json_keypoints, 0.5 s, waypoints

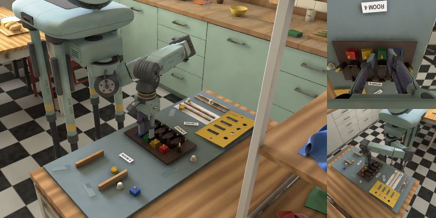R 575 -56 69, 0 0 -100, -100 0 0, 31. Base. Camera 1330 -679 770, -62 58 -53, 67 74 1
{"arm": {"points": [574.6, -56.1, 189.1, 600.8, -55.5, 69.2, 549.5, -55.7, 68.9]}, "base": [0.0, 0.0, 0.000]}

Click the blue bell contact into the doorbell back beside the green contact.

{"arm": {"points": [627.1, -116.1, 225.6, 657.6, -115.0, 105.8, 597.4, -116.2, 105.5]}, "base": [-0.1, 0.2, 0.000]}
